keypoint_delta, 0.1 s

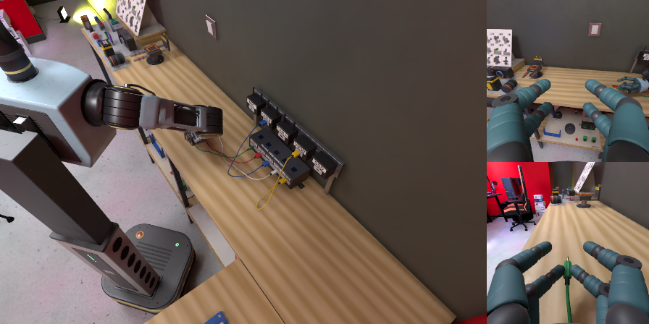R -320 928 1010, -53 21 82, 84 0 54, 40, tips 19 -28 131, 19 28 131, -19 10 129, -19 -11 130. L -799 684 1012, 72 21 67, 68 0 -73, 44, tips 19 30 131, 19 -30 131, -19 -30 131, -19 30 131. Base. Camera 1852, 0 79 62, 100 0 0

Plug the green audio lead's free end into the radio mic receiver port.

R507461474531501530550501513t500500500i500501500m500479487r500522489 L500500499500499501500499501t500500500i500500500m500500500r500500500 B500500500
